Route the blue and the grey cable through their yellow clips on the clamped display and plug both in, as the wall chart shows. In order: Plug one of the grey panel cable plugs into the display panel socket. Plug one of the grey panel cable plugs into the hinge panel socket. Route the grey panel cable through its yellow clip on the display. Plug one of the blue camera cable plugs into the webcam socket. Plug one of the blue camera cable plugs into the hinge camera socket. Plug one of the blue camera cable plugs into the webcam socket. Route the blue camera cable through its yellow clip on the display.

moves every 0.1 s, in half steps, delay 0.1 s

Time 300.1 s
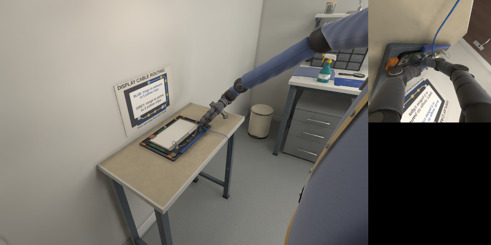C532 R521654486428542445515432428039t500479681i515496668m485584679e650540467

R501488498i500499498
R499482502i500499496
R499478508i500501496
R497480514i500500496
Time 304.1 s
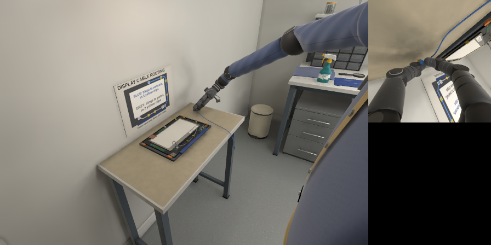C532 R517655541426559467501452412038t500480681i515496667m485584679e621542470

R497502529502508501500
R495502528502508501500
R496504526500508500500
R499502525500508500500
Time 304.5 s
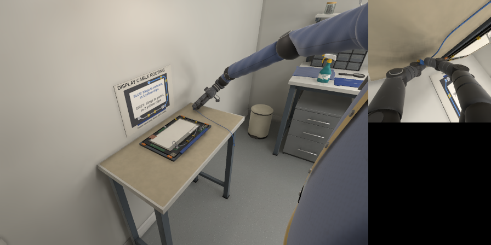C532 R516657548424559471496452412038t500480681i515496667m485584679e616547469

R499500513
R501496503
hold
hold
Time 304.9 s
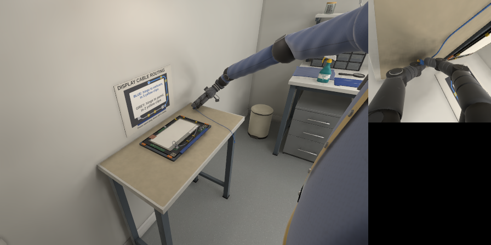C532 R516658553423558474493452413038t500480681i515496667m485584679e613550468

hold
hold
hold
hold
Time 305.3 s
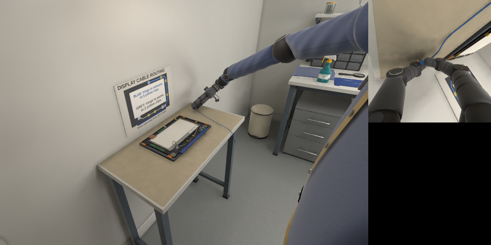C532 R516658552423559474493452413038t500480681i515496667m485584679e613549468

hold
hold
R503496493
R504498489
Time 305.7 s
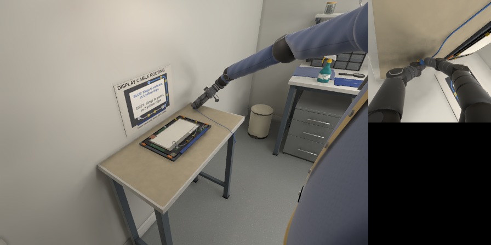C532 R516658552423559474493452413038t500480681i515496667m485584679e613549468

R505500487
R507500488
R506500490
R504500489
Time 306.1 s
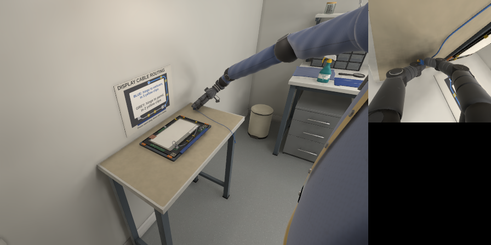C532 R517658551423559474493452412038t500481680i515496667m485584679e616549469

R502500490
hold
hold
R500500496501500498500
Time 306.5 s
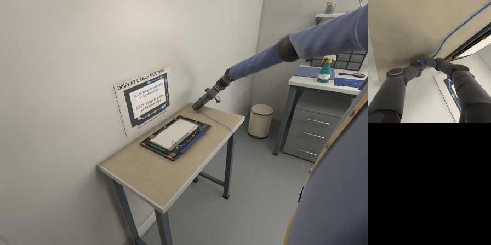C532 R517659550423558474493452412037t500481680i515496667m485584679e617549469

hold
hold
hold
R498496499500502500500
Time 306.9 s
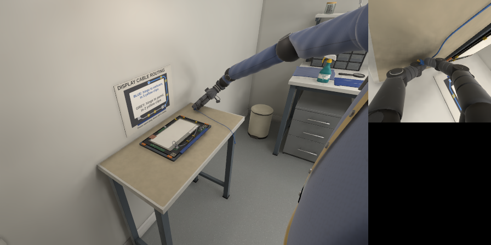C532 R517659550423559474493453412036t500482680i515497667m485584679e617548469

R496492505500504500500
R494492510500506500500
R491492512500508500500
R491494512500510500500
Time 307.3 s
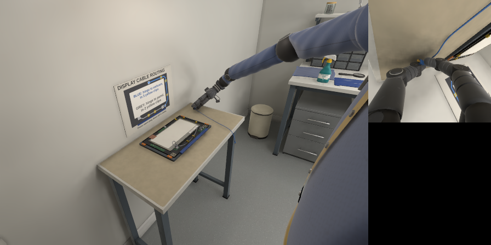C532 R517658552423559476491453412037t500481680i515496667m485584679e616549469

R493494512500510500500
R494496510500510500500
R493498506
R497498503
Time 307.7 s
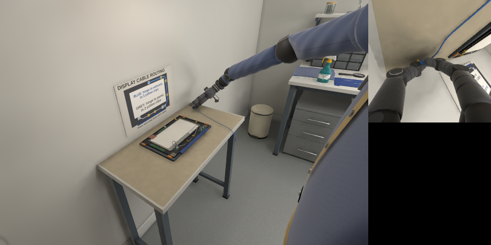C532 R515658555421559481485452413037t500481680i515496667m485584679e616550468

hold
hold
hold
hold
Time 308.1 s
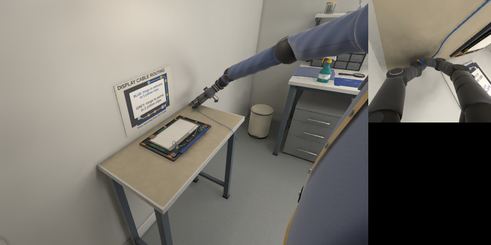C532 R514659556421559482484452414037t500481680i515496667m485584679e615551468

hold
Ri500505505
Ri500520509
Ri500520509
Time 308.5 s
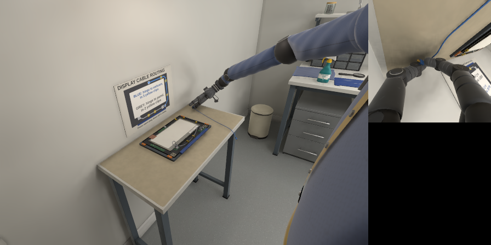C532 R514659556421559482484452414037t500481680i515497668m485584679e615551468

Ri500517506
Ri500508503
hold
hold
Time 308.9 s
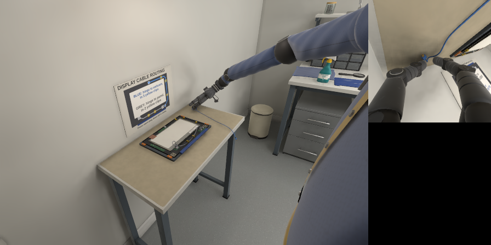C532 R514659556421559482484452414047t500482680i515517677m485584679e615551468

hold
hold
hold
hold
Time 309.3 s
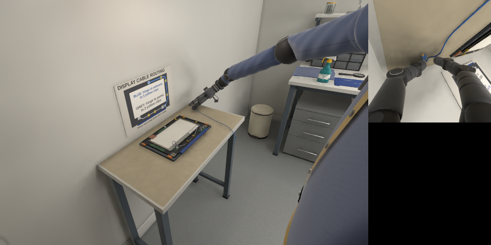C532 R514659556421559482484452414047t500482680i515518678m485584679e615551468

hold
hold
hold
hold
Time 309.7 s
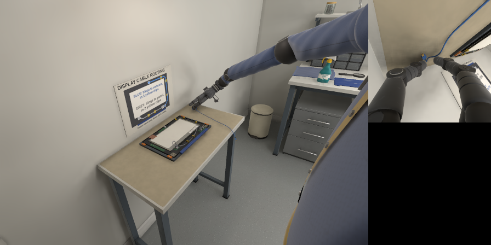C532 R515659556421559482484452414047t500482680i515518678m485584679e615551468

R504472495
R508450497501502498500
R516438491499502497500
R525448480495504496500
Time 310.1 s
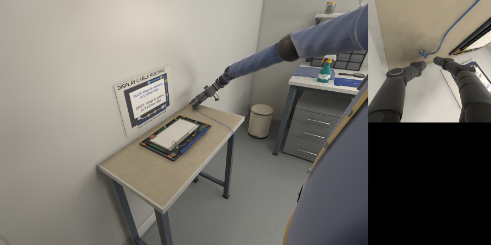C532 R515654556421559483483452414048t500481680i515518678m485584679e620547469

R538460463490506494500
R551472447484508492500
R565482433478510489500
R575490424475512486500e583470491
